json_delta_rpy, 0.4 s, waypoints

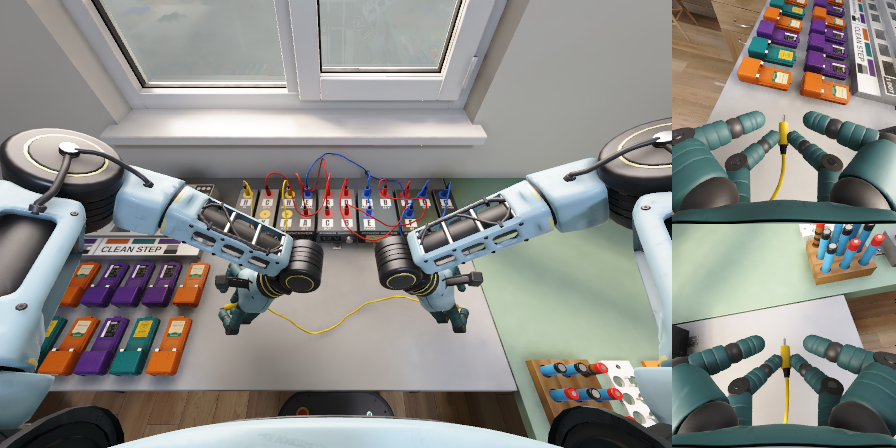R 320 -253 105, -4 -70 -71, -99 14 -8, 33, tips 19 -24 109, 19 25 109, -19 14 132, -19 -9 131. L 316 224 109, -6 77 -64, 98 18 12, 32, tips 19 24 109, 19 -24 109, -19 -12 131, -19 11 130. Base. Head 0 53. Camera 128 0 635, 60 0 -80, 0 -100 0

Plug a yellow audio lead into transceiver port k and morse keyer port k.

{"right": {"position": {"x": 50.5, "y": 68.9, "z": 26.2}, "rotation": {"roll": 27.0, "pitch": -7.3, "yaw": -19.3}, "grip": 0.28, "thumb": {"thumb_x": 0.0, "thumb_y": -0.1, "thumb_z": 0.2}, "index": {"index_x": 0.0, "index_y": -0.7, "index_z": -0.1}, "middle": {"middle_x": -1.0, "middle_y": -12.9, "middle_z": -5.0}, "ring": {"ring_x": 0.0, "ring_y": 12.8, "ring_z": -5.5}}, "left": {"position": {"x": 61.1, "y": -1.3, "z": 33.6}, "rotation": {"roll": -17.9, "pitch": -12.2, "yaw": 15.9}, "index": {"index_x": 0.0, "index_y": -0.2, "index_z": 0.1}, "middle": {"middle_x": -1.0, "middle_y": 11.9, "middle_z": -4.9}, "ring": {"ring_x": 0.0, "ring_y": -11.2, "ring_z": -4.6}}}
